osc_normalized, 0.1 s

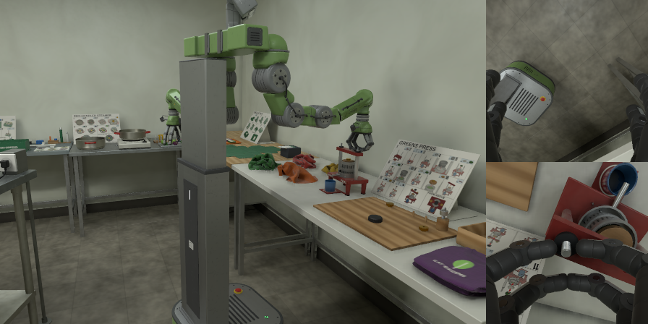R 643 -181 212, 0 0 -100, -18 98 0, 16, tips 19 -16 131, 18 16 131, -18 5 131, -18 -6 131. L 5 618 201, 0 0 -100, 81 59 0, 126, tips 18 74 147, 18 -74 147, -18 -74 147, -18 74 147. Base. Camera -751 -1316 530, 52 82 -22, 85 -53 1

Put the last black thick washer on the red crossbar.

[-0.001, -0.003, 0.003, 0.000, 0.000, 0.000, 0.98, 0.000, -0.027, 0.016, 0.000, 0.046, 0.024, 0.000, 0.036, 0.022, 0.000, -0.036, 0.022, 0.000, 0.000, 0.000, 0.000, 0.000, 0.000, -1.00, 0.000, 0.000, 0.000, 0.000, 0.000, 0.000, 0.000, 0.000, 0.000, 0.000, 0.000, 0.000, 0.000, 0.000, 0.000]
